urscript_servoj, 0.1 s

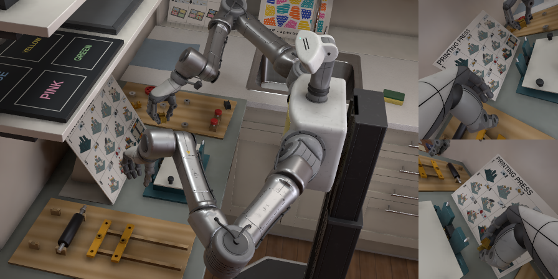R joints 99 59 -88 132 64 -59 75, 560 -41 171, -1 -1 -100, 86 51 -1, 16, tips 16 33 134, 25 65 135, 7 64 135, -12 63 132. L joints 40 81 -19 133 88 -72 21, 535 291 183, -1 -1 -100, -78 63 0, 34, tips 14 -25 134, 25 -76 136, 7 -75 135, -11 -76 132. Torso joints 727. Base. Camera 166 1439 1235, 12 -79 -60, -98 -19 6
servoj([1.7345, 1.0344, -1.5412, 2.3106, 1.1089, -1.0368, 1.3044]) # right
rq_move(217) # right
set_thumb([0.016, 0.033, 0.134]) # right
set_index([0.025, 0.065, 0.135]) # right
set_middle([0.007, 0.064, 0.135]) # right
set_ring([-0.012, 0.063, 0.132]) # right
servoj([0.6944, 1.4080, -0.3238, 2.3162, 1.5334, -1.2529, 0.3745]) # left
rq_move(171) # left
set_thumb([0.014, -0.025, 0.134]) # left
set_index([0.025, -0.076, 0.136]) # left
set_middle([0.007, -0.075, 0.135]) # left
set_ring([-0.011, -0.076, 0.132]) # left
set_torso([0.727])
set_base([0.000, 0.000, 0.0000])

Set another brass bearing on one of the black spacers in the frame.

servoj([1.8082, 0.8402, -1.5502, 2.2837, 1.0832, -1.2809, 1.7108]) # right
rq_move(253) # right
set_thumb([0.019, 0.060, 0.124]) # right
set_index([0.023, 0.051, 0.129]) # right
set_middle([0.006, 0.057, 0.132]) # right
set_ring([-0.012, 0.059, 0.130]) # right
servoj([0.6916, 1.4097, -0.3215, 2.3169, 1.5342, -1.2502, 0.3739]) # left
set_thumb([0.015, -0.025, 0.134]) # left
